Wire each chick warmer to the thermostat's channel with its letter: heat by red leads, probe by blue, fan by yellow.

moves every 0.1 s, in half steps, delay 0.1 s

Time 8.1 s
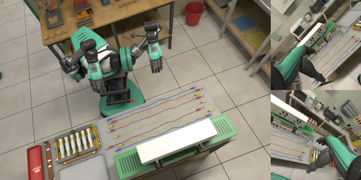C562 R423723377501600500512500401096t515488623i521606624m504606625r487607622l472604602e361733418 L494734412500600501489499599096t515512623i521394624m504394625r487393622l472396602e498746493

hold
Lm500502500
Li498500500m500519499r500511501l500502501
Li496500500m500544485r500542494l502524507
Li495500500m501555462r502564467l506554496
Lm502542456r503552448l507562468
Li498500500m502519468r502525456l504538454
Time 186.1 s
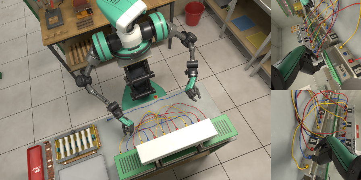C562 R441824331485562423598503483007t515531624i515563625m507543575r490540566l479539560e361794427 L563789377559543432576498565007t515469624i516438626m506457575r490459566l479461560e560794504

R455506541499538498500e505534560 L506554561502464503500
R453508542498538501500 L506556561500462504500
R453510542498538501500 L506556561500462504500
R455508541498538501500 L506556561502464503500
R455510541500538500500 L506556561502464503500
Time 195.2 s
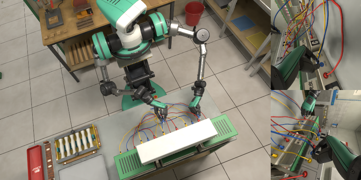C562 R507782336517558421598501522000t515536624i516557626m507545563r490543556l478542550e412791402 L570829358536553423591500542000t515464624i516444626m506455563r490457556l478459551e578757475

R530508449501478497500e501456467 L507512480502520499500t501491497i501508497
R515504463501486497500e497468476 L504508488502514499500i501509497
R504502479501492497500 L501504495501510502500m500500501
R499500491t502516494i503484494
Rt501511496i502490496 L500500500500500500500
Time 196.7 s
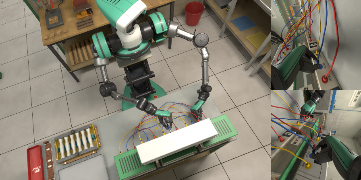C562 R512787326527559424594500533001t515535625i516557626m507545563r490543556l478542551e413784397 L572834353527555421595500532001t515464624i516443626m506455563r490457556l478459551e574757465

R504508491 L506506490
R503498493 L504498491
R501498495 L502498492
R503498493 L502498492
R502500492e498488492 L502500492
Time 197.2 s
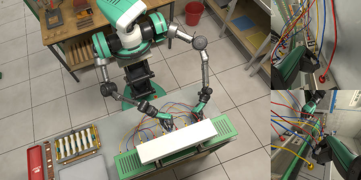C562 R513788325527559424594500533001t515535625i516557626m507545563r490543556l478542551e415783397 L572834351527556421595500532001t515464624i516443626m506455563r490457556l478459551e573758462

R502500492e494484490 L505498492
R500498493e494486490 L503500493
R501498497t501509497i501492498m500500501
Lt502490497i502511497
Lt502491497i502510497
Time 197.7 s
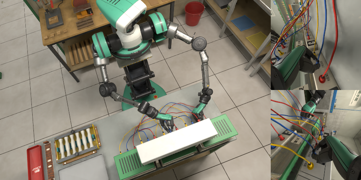C562 R514788323527559424594500533000t515536624i516558626m507545564r490543556l478542551e414781395 L573834350527555421595500532000t515464624i516442626m506455563r490457556l478459551e572758461

hold
hold
hold
Rt501509497i502489496 Lt501489497i501511496
R500500496t501512496i502486495 L502500496t501486496i501514495
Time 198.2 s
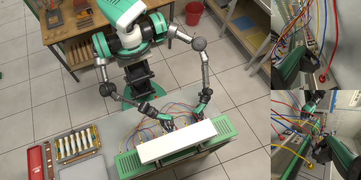C562 R514788323527559424594500533000t515536624i516558626m507545564r490543556l478542551e414781395 L573834350527555421595500532001t515465624i516443626m506455563r490457556l478459551e572758461

R502500492t501513496m500500499 L503500493i502514495
R503500489 L504500491t502482494i503517494m500500499
R504500488t502516494i503484494 L504500488t502480492i503520492
R505502485t501519493i503481493 L505500485t502478491i504523490
Rt501521491i504478491 Lt503475490i505525489
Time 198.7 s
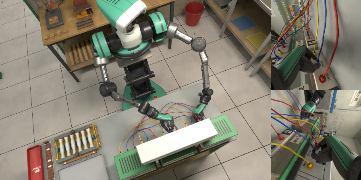C562 R514787322527559424594500533000t516536624i516557626m507545563r490543556l478542551e415780395 L573834348527555421595500532000t515463624i516443626m506455563r490457556l478459551e571758459

Rt502524490i505476489 L504502491t503473488i506528486
Rt502526488i505473487 Lt503472487i506529485
Rt502527488i506472486 Li506529486
hold
hold
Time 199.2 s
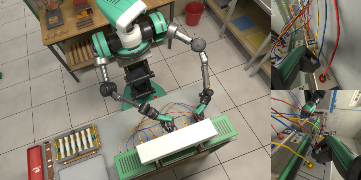C562 R514787322527559424594500534000t516537624i516556626m507545563r490543556l478542551e415780395 L573834348526555421595500532000t516463624i516443626m506455563r490457556l478459551e571758459

hold
hold
R500502496t501514495i503486495 L502502496t501486495i503516494
R497502499t499500500i500499500 L500502500t500501500i500501500
R497504502497500499500t500499500i500501500 L499502503499498498500i500499500
R497504507491500501500t500498500i499501500 L497502507495498496500t500501500i499498500
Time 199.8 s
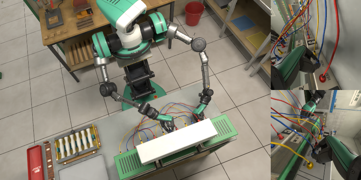C562 R514787322527559424594500533001t516535624i516558626m507545563r490543556l478542551e414780395 L573834348527555421595500532001t515465624i516442627m506455563r490457556l478459551e571758460

R497506514482500501500t501498499i500501499 L493504511488498491500t500501500
R493506520477500500500t501498499i500502499 L491506517483496487500t501502500i500498500
R494506525474500499500t500496500i499504499m500499504r500499502l501498502 L491504520483496487500t500505500i499495499m500501504r500502503l500501503
R494504522477500500500r500498506l500499503 L492502519486496488500i500497499r500501503
R496502512486500499500t499499501m499499508r500499505l501498505 L496502509490498492500t500502500m500501508r500502506l501502506
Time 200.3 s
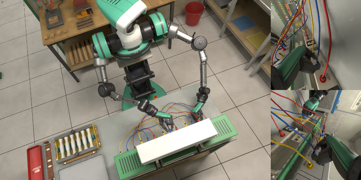C562 R513788326527544414594506533006t516532624i515562625m507544565r490542557l478541552e409786398 L572835352534543417593494535006t515468624i515438626m506456565r490458558l478459552e574765469

Ri500501500r500499503 L499500503m500500505r500500504
Rt499501500i500499500m500501504r500500502 Lt500499500m500499504l500500503
R500500500m500500502r500500502l500500502 Li500501500m500500502r500500502l500500502
Rm500500502r500500502 Lm500500502r500500502
R498498501m500500502r500500502l500500502 Lm500500502r500500502
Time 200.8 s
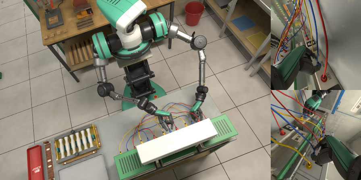C562 R512789327527541413594508533007t515531624i515563625m506543572r490541563l478540557e408787399 L572835352535540416593493536007t515469624i516437626m507456571r490459563l478461558e574766471

Rt500502500i500497500m500500502r500499503l501499502 L499500503t500498500i500503500m500500503r500501503l501500502
Rt500504500i501495500 Lt500495500i501505500r500501502
R499500498i501495500 Li501505500
Rt500504500i501495500 Lt500496500i501506500
Rt499504500i500495500 Lt500496500i500505500
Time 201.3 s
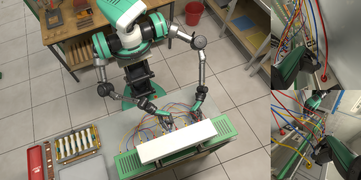C562 R512789326527541413594508533001t515535624i516558626m506543574r490540566l479539559e408787399 L572835353535540416593493536001t515465624i516442626m507456575r490460566l479461560e574766471

Rt500504500i499500500 Lt500496500i500506500
Rt500501500i500499499 Lt500499500i500502499
Rt501504499i501494498m500500499r500500499 Lt500495498i501506497m500500499r500500499l500500499
Rt501506498i502490497m500500497r500500497l500500498 L501500497t500493497i501508496m500500497r500500497l500500497
R503498493l501500497 L503498493t500492497i501509497l501500497
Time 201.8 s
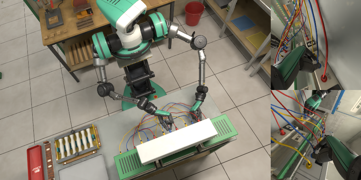C562 R512789326527541413594508533000t515537624i516556626m506543573r490540565l479539559e408787399 L572835353535540416593493536000t515463624i516445625m507456573r490460565l479461559e574766471

R504496488t500505498i501493498m500500497r500500497 L506496490m500500497r500500497
R504496484m500500497r500500497l501500497 L507496484m500500497r500500497l501499498
R503498477m500500497r500500497 L508496479m500500497l500500498
R505500474t500507498i501493498m500500497r500500497 L512498477m500500497r500500497l500500498
R505502469m500500497r500501498l500501498 L514500473m500500497r500500497l500500498
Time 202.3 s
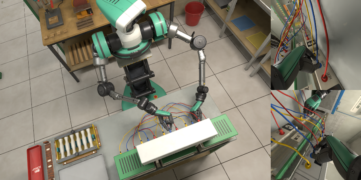C562 R513787326527541413594507533000t516536624i517554625m506543569r490540561l480539555e409786398 L572835352535540415593493535000t516463624i516446625m507456569r490460561l479460555e573766469

R505504469m500500497r500501498 L514500473
Rm500501498 Lt500492498m500500497r500499498l500499498
Rm500501498r499501498l500501499
R503504470
Li501507498m500499499r500499499l500499499
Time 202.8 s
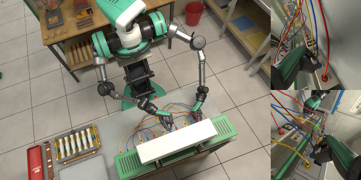C562 R513787326528541413594507533000t518536624i517554625m506544565r490541558l479540553e410785397 L572835352535540415593493535000t516464624i516447625m507456565r490459558l478459553e573766468

hold
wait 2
R503508470 L512502474
R504510472
R503508470 L512504474
R505508469 L513502471
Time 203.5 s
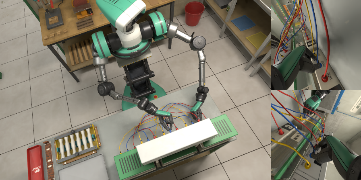C562 R513787325527541413594507533000t517536624i517554625m506545564r490541558l479541553e410785397 L572835351535540415593493535000t516464624i516447625m507455564r490458557l478459552e573766467

R504506472
R502504473 L513500476
hold
hold
R498504485r500501500 L507500489
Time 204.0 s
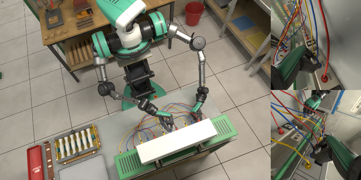C562 R513788325528541413594507533000t518536624i517554625m506545564r490541558l479541553e410785397 L572835351535540415593493535000t516464624i516447625m507455564r490458557l478459552e572766467

R493504497m500500502r500501501l500500501 L504500500m500501502r500500502l501501502
R494504501i501492497m500499503r500500502 L502502503m500501503
R494502501t500504499i501494498m500500502 L500500504m500500502
R496500500t500501499i500498499m500500499r500500499 Lt500495498i501504498m500500502r500500502l500500502
Rt501499500i501500500l500500499 L501500502t500501499i500497499m500501505r500501505
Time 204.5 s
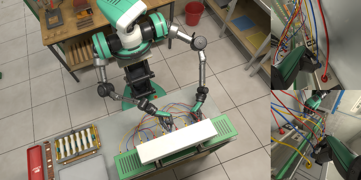C562 R513788325527541413594507533000t516537624i516556626m506544566r490541559l478541554e408786398 L572835351535540415593493536000t515463624i516445626m507456567r490458560l479459554e574766469

Rt501498500i500501500m500500498 Lt499505500i499492500m500500504r500500504l501502504
Rt501497501i500501500 Lt500506501i499492500m499499504r499499503
R498500501t500497500i499502499 Lt500505501m500500502r500500502l500501503
Rt500494500i499506499m500500501r500500501l501500501 Lm500500502l500500502
Rt499496500m500499505r500498503 Li500499500
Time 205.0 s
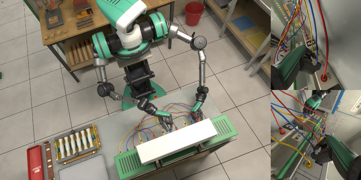C562 R512788325527541413594508533003t517533624i516559625m507544565r490542558l478541553e408786398 L572835352535540416593493536007t515469625i515437625m506456573r490459565l479461559e573766470

Rm500500504r500497504l500500502 Lm500500501r500501501
Ri500501500m500500504l501498503
Rt499497500i499503500m500501504r500500502l501498503 Lt500502500i500498500
R499494503t499491500i499508500r500500502l501498503 L499494503t500508500i500492500
R498490504t499486500i499513500r500500502l500500502 L499488505t500513500i500487500
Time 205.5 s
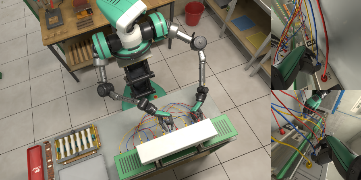C562 R512788326527541413594508533012t515528624i515566625m507544572r490539563l479538557e408786398 L572835352535540416593493536011t515472625i516435625m507456574r490460566l479461559e574766470

R494482513t500483500i500516500m500500502r500500502l500500502 L494478513t500517500i499483500
R490474527t500486500i500514500 L489470525t500515500i499486500
R482468548m500499502r500501501l500500501 L486460543
R475466564r500501501l500501501 L482452560
R466470576r500501501 L480448572
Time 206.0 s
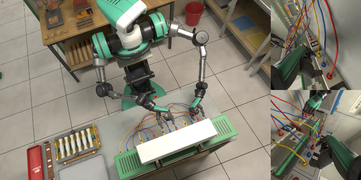C562 R509781335527541413594508533039t515510624i515584625m507544574r490540565l479539559e404788399 L569826360536540416593493536039t515490625i515416626m507456574r490460566l479461559e578761481

R459476583 L481448581
R451484585 L486450585
R448488585 L488452586
R452492575 L493458579
R459494564e466514525 L495464566
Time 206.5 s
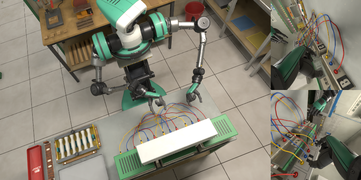C562 R497777357527540413594507533040t515509624i515584625m507544574r490540566l479539559e391793405 L566813382536540416593493536040t515491625i515416625m507456574r490460566l479461559e581751504

R471496545 L497474546
R481496527 L499484529
R493500511 L498496513
L499500503
hold
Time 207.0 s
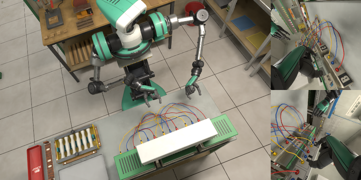C562 R492776364527540413594508533040t515509624i515584625m507544574r490540566l479539559e387794408 L565809389535540416593493536040t515491625i515416625m507456574r490460566l479461559e580747511

R500500500
hold
hold
hold
hold
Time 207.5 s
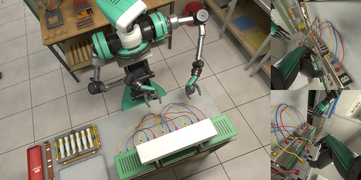C562 R492776364527541413594508533040t515509624i515584625m507544574r490540566l479539559e387794408 L565810389535540416593493536040t515491625i515416625m507456574r490460566l479461559e580747511

hold
hold
hold
hold
hold
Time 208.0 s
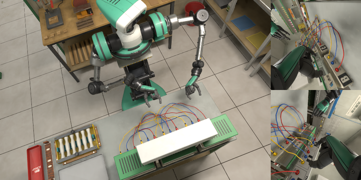C562 R492776364527541413594508533040t515509624i515584625m507544574r490540566l479539559e387794408 L565810389535540416593493536040t515491625i515416625m507456574r490460566l479461559e580747511

done
